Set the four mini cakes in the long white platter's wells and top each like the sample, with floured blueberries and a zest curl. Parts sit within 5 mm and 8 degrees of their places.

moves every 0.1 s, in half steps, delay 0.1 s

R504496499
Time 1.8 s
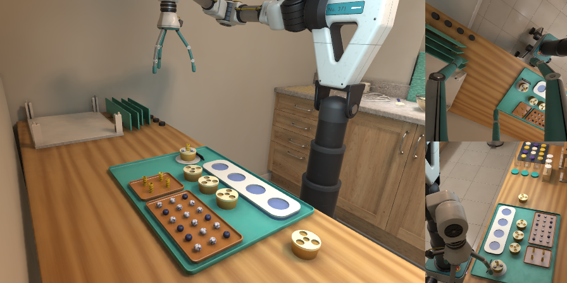C520 R459530533500600500558500418175t500404700i583548700m417548700e518472601

B500505500
B500517500
R505496496 B500533500
B500547499
B500556499
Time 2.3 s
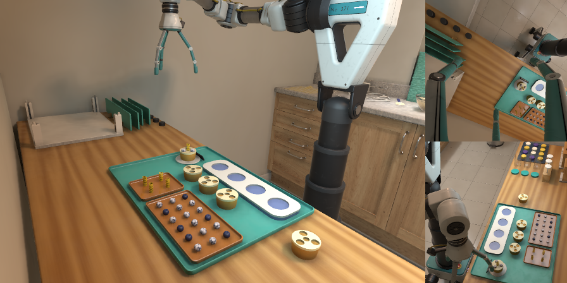C520 R462531527501600499557499418175t500404700i583548700m417548700e522472595

B500558499
B500554500
B500543500
B500528500
B500511500
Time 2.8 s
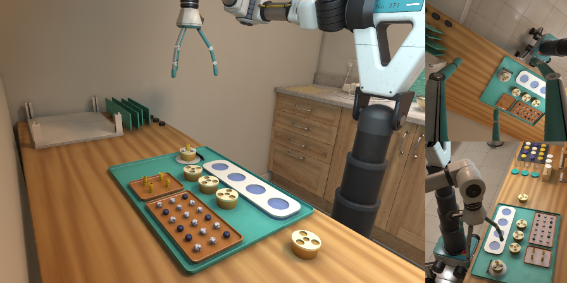C520 R481528501500600501558501418175t500404700i583548700m417548700e538472572

hold
hold
hold
hold
hold
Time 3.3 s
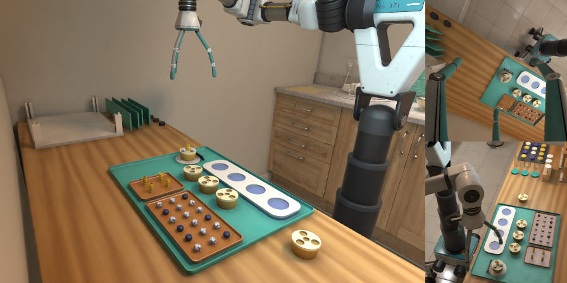C520 R479531505501600500557499418175t500404700i583548700m417548700e540471571

hold
hold
hold
hold
hold
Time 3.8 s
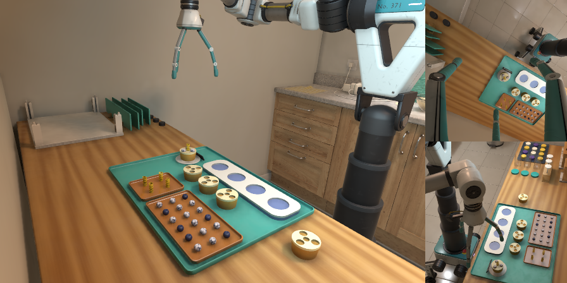C520 R481530502500600500557500418175t500404700i583548700m417548700e540472570

hold
hold
hold
R506504488t500505500i496498500m504498500
R508512475500498500500t500510500i491495500m509495500
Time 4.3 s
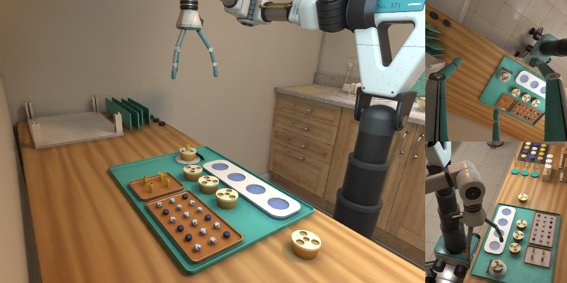C520 R480530502500600500557500418175t500404700i583548700m417548700e540472570

R511532453500492500500t500512500i490494500m510494500
R514552432500484500500t500511500i491495500m509495500
R517574414500478500500t500511500i491495500m509495500
R520588401500474500500t500511500i491495500m509495500
R521596393498472501500t500511500i491495500m509495500
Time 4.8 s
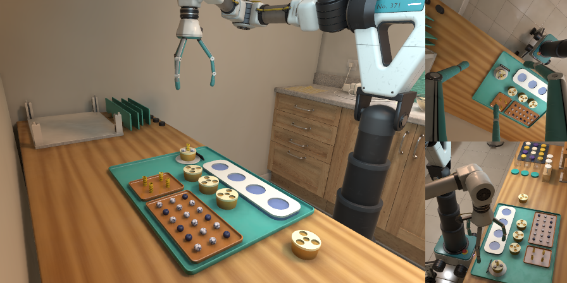C520 R482539492501600500564500423142t500423700i567539700m433539700e535475567

R521600390498472501500t500511500i490494500m509494500
R523602389498472501500t500511500i490494500m510494500
R523604391500472500500t500511500i490494500m510494500
R523604391498472501500t500511500i490494500m510495500
R523606391498472501500t500511500i490494500m510495500
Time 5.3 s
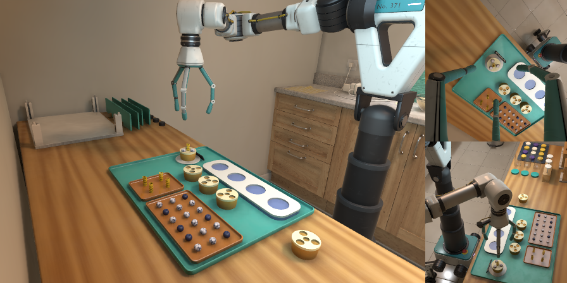C520 R485559470501600500577500437106t500441700i552530700m448530700e525488554

R521606393500474503500t500512500i490494500m510494500e467570418
R521606396500474503500t500512500i490494500m510494500
R519598402500474503500t500505500i491495500m509494500
R517588414498474501500t500505500i496498500m504498500
R515570433498476501500t500502500
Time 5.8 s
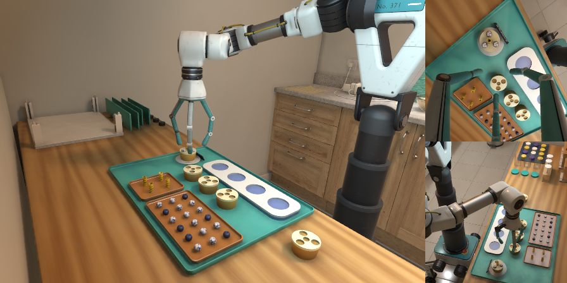C520 R487580450500600500588500452073t500457700i537521700m463521700e517502538

R512552454500480500500t500508499i492496499m507496499
R508530475t500501500i498499500m502499500
hold
R503504495498498501500
hold
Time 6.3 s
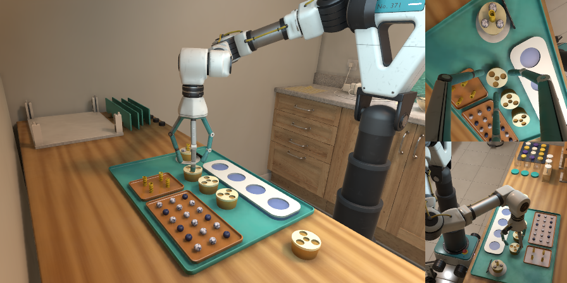C520 R489589442500600501592500461066t500460700i534520700m466520700e516509529

R503498500
Ri501500500
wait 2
R504496499
R504494499
hold
R504494499
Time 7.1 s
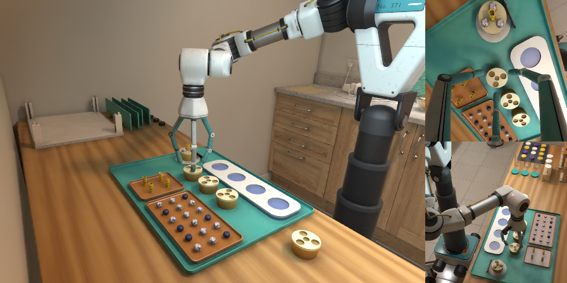C520 R489589442500600500592500461067t500460700i535520700m465520700e516509530

hold
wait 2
R504508499
R506518498
R509528498
R506530498
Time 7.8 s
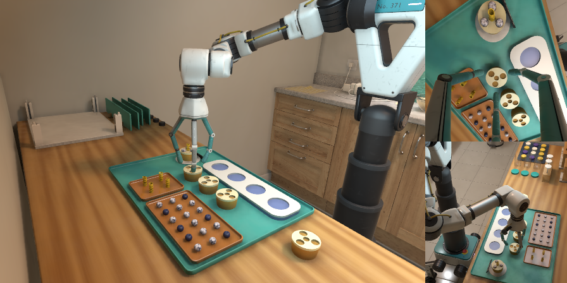C520 R489589442500600500592500461067t500460700i535520700m465520700e516510530

R504524499
R503518500t500503500i497499500m503498500
R503510500t500509500i492496500m508496500
Rt500502500i498499500m502499500
Rt500505499i494496499m506496499
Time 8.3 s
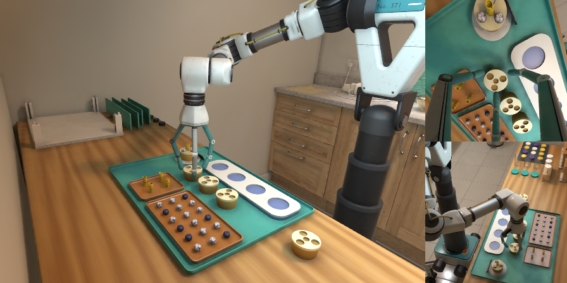C520 R489594442500600500592500461064t500462700i533519700m467519700e517512529

Rt500505499i494496499m506496499
Ri494496499m506496499
hold
R504498499m505497499
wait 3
R503492500500510500500
R503486500500520500500
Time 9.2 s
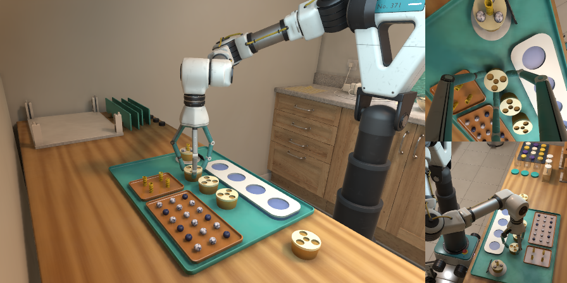C520 R489595442500600500592500461053t500467699i529516699m472516699e517512529

R509478505500534500500
R517474512500544500500
R535472523500550500500
R546474535500552500500
R562478545500552500500
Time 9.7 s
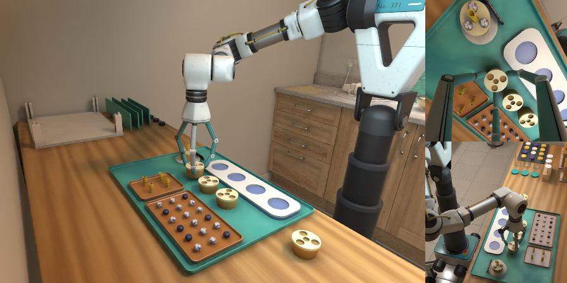C520 R491592443500600500582500442052t500467699i528516699m472516699e518511531

R569480553500554500500
R571486553502554499500
R566490549502554499500
R558494543502554499500i495498499m505498499
R548498533500552500500
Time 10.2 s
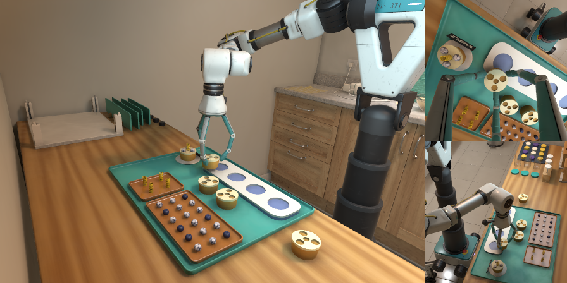C520 R504589453500600500556500417052t500468699i528516699m472516699e522508542

R535502523500544500500
R525504515500536500500
hold
R508502504502512499500
hold
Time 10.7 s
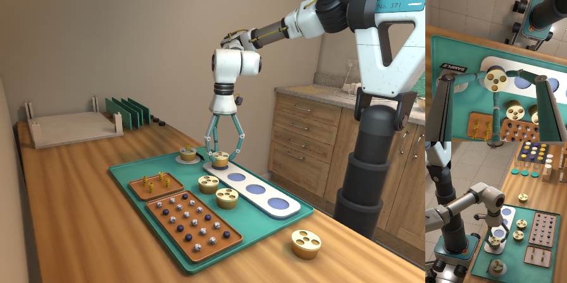C520 R510589457500600500530500405052t500468699i528516699m472517699e525507547

R503498500500502500500
hold
hold
R502508499500502500500
R502516499
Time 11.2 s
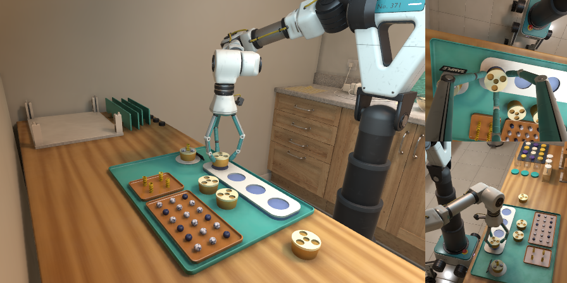C520 R511589458500600500528500404052t500468699i528516699m472517699e525507547

R503520497500502500500
R503516497t500502499i496499499m503498499
R504510499t500501500i499500500m501499500
Rt500499500i501500500m499500500
Rt500498500i502500500m499501500
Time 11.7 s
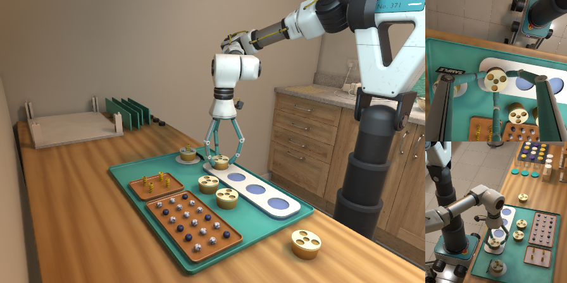C520 R510593457500600500527500404052t500468699i528517699m472517699e525508547

Rt500498500i502501500m498501500
Rt500497500i502501500m498502500
Rt500495500i505503500m495503500
Rt500495500
Rt500496500
